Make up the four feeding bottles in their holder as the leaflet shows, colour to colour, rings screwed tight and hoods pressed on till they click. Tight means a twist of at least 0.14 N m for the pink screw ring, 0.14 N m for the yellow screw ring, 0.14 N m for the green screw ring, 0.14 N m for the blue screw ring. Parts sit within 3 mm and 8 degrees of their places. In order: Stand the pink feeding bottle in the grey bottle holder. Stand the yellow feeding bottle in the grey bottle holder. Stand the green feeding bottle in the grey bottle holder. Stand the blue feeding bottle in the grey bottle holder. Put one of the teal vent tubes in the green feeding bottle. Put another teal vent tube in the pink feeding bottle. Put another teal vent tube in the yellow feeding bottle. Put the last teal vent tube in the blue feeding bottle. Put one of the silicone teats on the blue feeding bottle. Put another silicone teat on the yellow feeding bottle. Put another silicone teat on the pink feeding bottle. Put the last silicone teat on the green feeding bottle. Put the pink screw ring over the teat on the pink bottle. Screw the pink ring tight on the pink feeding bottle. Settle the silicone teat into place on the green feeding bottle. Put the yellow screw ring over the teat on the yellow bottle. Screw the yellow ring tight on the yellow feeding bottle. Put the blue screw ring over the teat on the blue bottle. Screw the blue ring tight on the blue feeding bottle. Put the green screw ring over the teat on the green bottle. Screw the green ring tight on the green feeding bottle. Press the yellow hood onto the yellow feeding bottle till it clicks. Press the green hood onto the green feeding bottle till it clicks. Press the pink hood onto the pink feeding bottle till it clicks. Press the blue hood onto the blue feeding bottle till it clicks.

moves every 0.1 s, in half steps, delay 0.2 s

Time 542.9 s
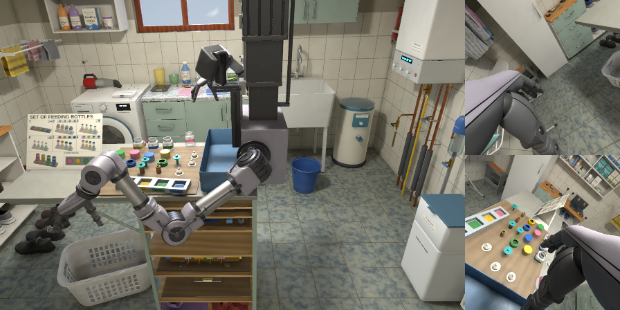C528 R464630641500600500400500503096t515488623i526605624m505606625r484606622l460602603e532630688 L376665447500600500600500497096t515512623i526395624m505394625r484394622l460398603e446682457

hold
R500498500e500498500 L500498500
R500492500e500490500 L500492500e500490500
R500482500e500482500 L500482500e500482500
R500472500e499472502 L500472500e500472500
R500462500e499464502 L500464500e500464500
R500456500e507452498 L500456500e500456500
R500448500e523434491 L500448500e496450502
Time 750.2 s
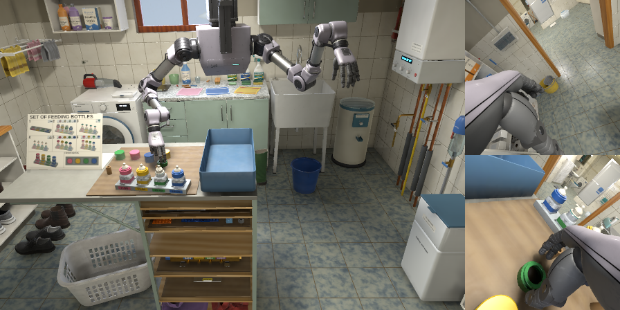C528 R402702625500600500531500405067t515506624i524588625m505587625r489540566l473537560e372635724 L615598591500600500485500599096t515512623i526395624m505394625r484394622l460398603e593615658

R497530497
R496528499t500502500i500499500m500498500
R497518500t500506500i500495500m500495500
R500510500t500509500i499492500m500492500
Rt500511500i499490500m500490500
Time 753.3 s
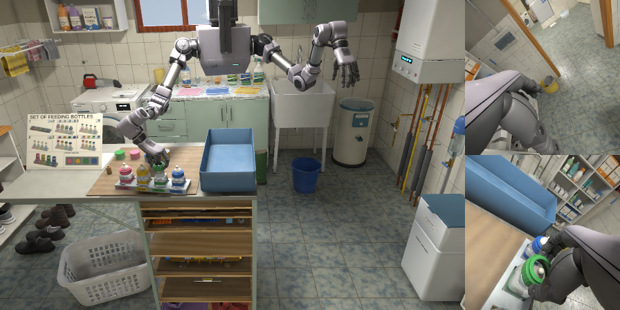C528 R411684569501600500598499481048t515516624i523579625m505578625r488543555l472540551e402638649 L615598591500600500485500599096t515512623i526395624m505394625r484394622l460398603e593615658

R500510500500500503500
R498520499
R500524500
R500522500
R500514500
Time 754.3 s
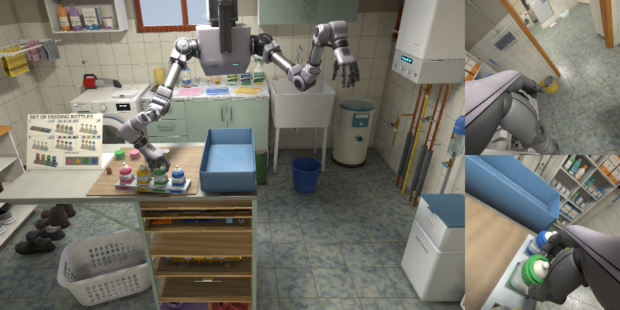C528 R411689569500600500598500481048t515516624i523579625m505578625r488543555l472540551e404638648 L615598591500600500485500599096t515512623i526395624m505394625r484394622l460398603e593615658

hold
R499502502500518500500
R497502500499538502500
R499502502499566502500
R499502502499590502500
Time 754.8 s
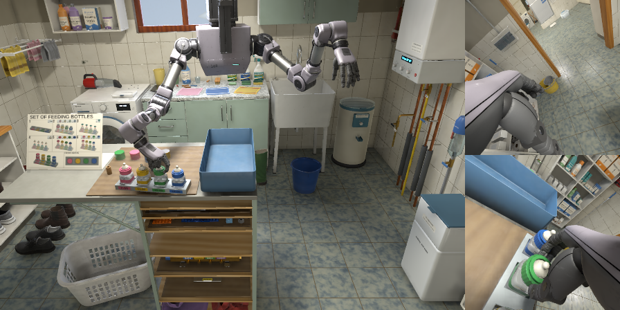C528 R411689569500600500595500469048t515516624i523579625m505578625r488543555l472540551e402641652 L615598591500600500485500599096t515512623i526395624m505394625r484394622l460398603e593615658

R500504503500600500500
R499504502498606499500
R499502502497606500500
R500502503499604502500
R502504501499604502500
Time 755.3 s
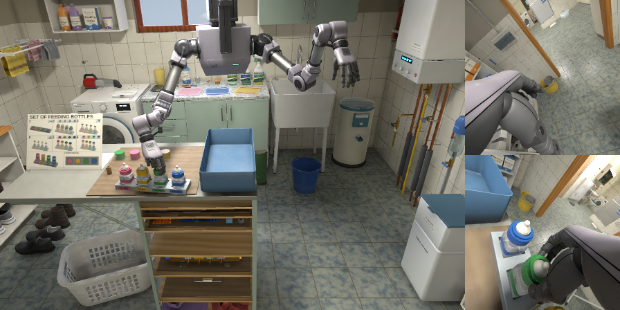C528 R411689569500600501536501407048t515516624i523579625m505578625r488543555l472540551e404653670 L615598591500600500485500599096t515512623i526395624m505394625r484394622l460398603e593615658

R502502501499606502500
R502502501499606502500
R501502498500606503500
R501502498500606503500
R501502498500606503500
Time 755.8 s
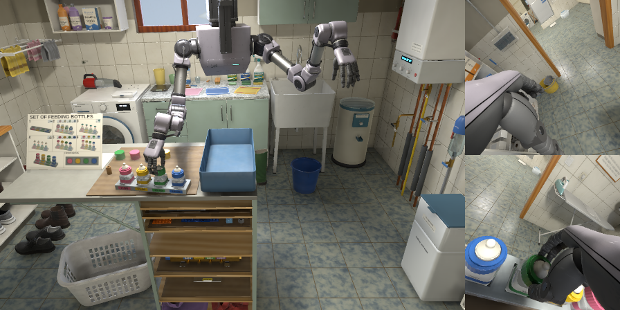C528 R411689569501600500446501416048t515515624i523578625m505578625r488543555l472540551e426658670 L615598591500600500485500599096t515512623i526395624m505394625r484394622l460398603e593615658

R501502498500604503500
R501502498500606503500
R500502500500604503500t503523496i499490499m500491498
R500500500500606503500
R500500497500608503500
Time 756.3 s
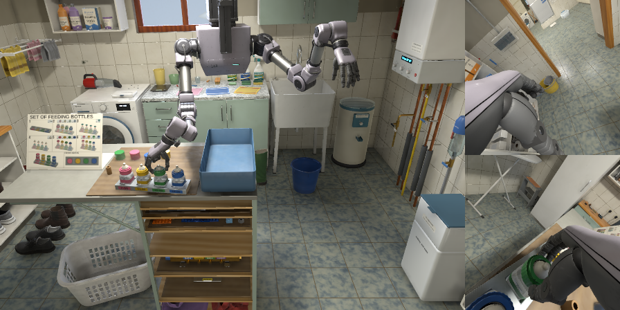C528 R411689569500600500400500494048t514515624i523578625m505577625r488543555l472540551e439648652 L615598591500600500485500599096t515512623i526395624m505394625r484394622l460398603e593615658

R498500499502602501500t503517497i499492499m500493498
R499500502502580501500t501506500i500497500m500497500
R499500502500550500500t500499500i500501500m500500501
R499500502500512500500m500501500
R497500500501474498500t501500500i500501500
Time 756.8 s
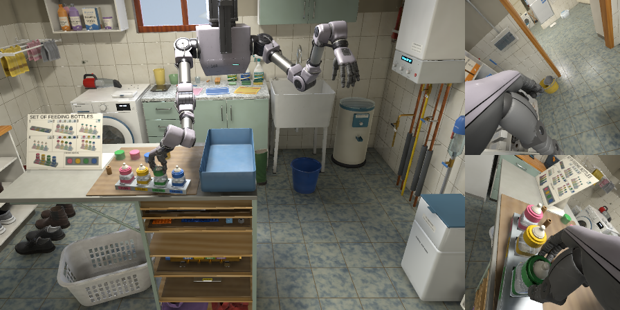C528 R411689569499600500425500566051t514513624i523579626m505579626r488543555l472540551e440628632 L615598591500600500485500599096t515512623i526395624m505394625r484394622l460398603e593615658

R500504500501436498500t501500500i500501500m500501500
R500502500500410500500t500498500i500503500m500503500
R502502501500400500500t500494500i501506500m500507500r500499503l500499502
R502500501500398500500t500493500i501507500m500508500r500497506l500498505
R500500500500396500500m500505500r500497506l501498506
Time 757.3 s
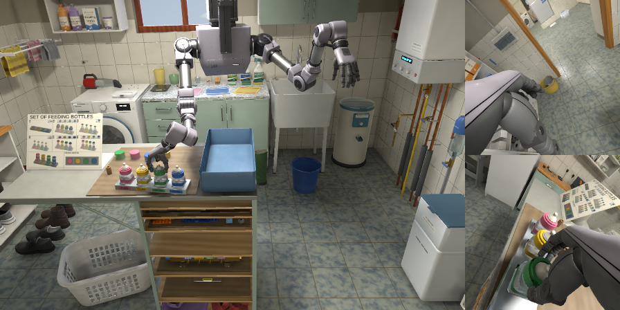C528 R411689569500600501400500504060t515509624i524584626m505584626r488542557l472539552e440644647 L615598591500600500485500599096t515512623i526395624m505394625r484394622l460398603e593615658

R499500502499394502500t500498500i500502500r500498506l500499505
R499500502499396502500r500500505l500500504
R500500500498396499500
R500500500498396499500
R500498500498394499500
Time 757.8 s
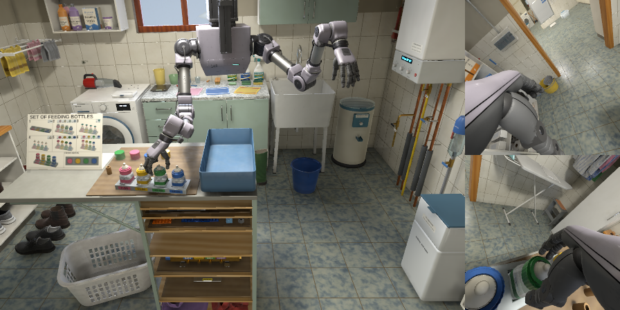C528 R411689569499600501431500427067t515506624i524587626m505587626r489540565l473538559e431657667 L615598591500600500485500599096t515512623i526395624m505394625r484394622l460398603e593615658

R500498500500394497500
R500498500500396497500
R500500500500394497500
R500500500500396497500t500502500i500499500m500498500
R498498499501396498500t500505500i500495500m500495500
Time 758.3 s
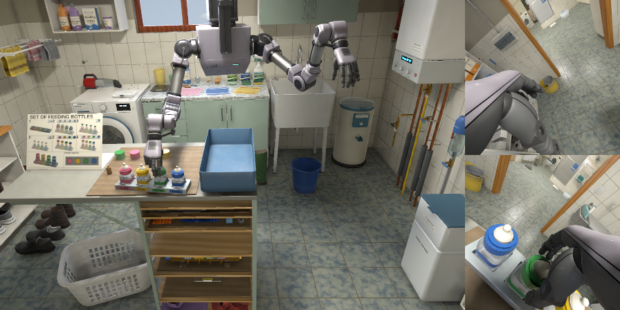C528 R411690569498600500519501402067t515506624i524587626m505587626r489540566l473538559e409655672 L615598591500600500485500599096t515512623i526395624m505394625r484394622l460398603e593615658

R498496499503400497500t500508500i499492500m500491500
R500496497501422496500t500510500i499490500m500490500
R498496499501450496500t500510500i499494500m500495500
R500500500500490497500t500499500i500500499
R500500500501526498500t501506499i500496499m500496498l500500499
